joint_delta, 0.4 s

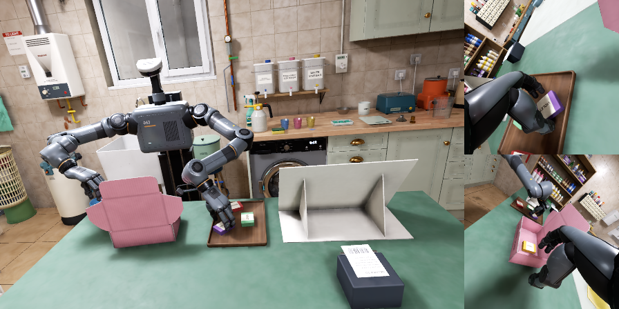R joints 37 77 -28 115 109 -58 -33, 542 -192 170, 7 15 -99, 34 92 17, 60, tips 17 8 123, 27 85 125, 6 85 125, -16 85 121. L joints 48 53 -58 98 31 -93 87, 628 278 40, -11 13 -98, -77 -64 0, 63, tips 17 -7 124, 27 -87 125, 6 -87 125, -13 -40 66. Torso joints 660. Base. Camera 1459 337 614, -94 1 -35, 5 99 -10

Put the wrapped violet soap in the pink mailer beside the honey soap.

R501499500499500500500501t500500500i500500500m500501500r500500500 L491487491481487513508499t500499500i500501500m500501500r500500500 B500500500
